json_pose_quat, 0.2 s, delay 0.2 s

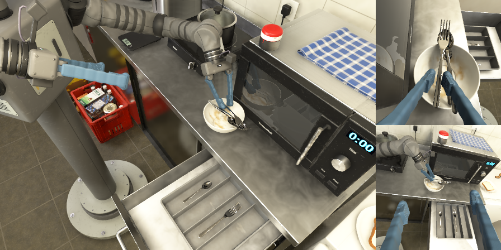R 419 -110 1283, 60 59 -54, 80 -49 36, 124. L 657 165 984, 44 -47 -77, -73 -69 0, 14. Camera 726 -475 1660, -20 59 -79, 95 31 -1
{"right": {"position": [0.419, -0.110, 1.283], "rotation": [0.079, -0.722, -0.500, -0.472], "gripper": 0.124}, "left": {"position": [0.657, 0.165, 0.984], "rotation": [0.137, 0.863, -0.372, 0.314], "gripper": 0.014}}

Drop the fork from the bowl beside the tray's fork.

{"left": {"position": [0.673, 0.152, 0.985], "rotation": [0.136, 0.863, -0.371, 0.315]}}
